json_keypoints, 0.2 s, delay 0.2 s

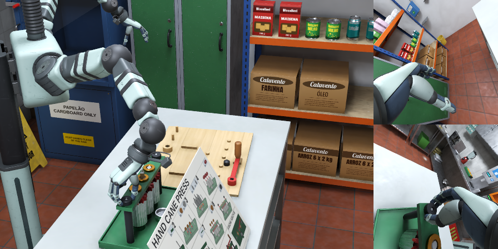R 163 -732 163, 0 0 -100, -99 -13 0, 24, tips 12 20 105, 20 57 105, 5 56 105, -8 35 48. L 490 275 246, 0 0 -100, -100 0 0, 81, tips 13 10 103, 18 -89 104, 3 -89 105, -11 -90 102. Base. Camera -88 -1901 1013, 31 83 -47, 93 -36 -3
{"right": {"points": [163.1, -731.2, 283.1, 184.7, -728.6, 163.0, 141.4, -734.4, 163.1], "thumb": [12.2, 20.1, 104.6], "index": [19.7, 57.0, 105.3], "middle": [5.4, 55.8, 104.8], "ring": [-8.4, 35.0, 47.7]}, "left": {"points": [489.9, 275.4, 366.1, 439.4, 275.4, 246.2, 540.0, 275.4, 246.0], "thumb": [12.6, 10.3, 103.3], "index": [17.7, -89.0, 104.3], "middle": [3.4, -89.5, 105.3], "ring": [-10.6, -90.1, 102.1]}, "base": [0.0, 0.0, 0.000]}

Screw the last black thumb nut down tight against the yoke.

{"right": {"points": [163.5, -733.1, 283.3, 184.8, -740.7, 163.2, 140.9, -726.8, 163.3], "thumb": [12.5, 19.6, 104.6], "index": [19.9, 58.9, 105.1], "middle": [5.4, 57.9, 104.9], "ring": [-8.4, 34.5, 48.7]}, "left": {"points": [489.3, 273.8, 366.8, 438.9, 274.0, 246.9, 539.5, 274.0, 246.7]}, "base": [0.0, 0.1, 0.000]}
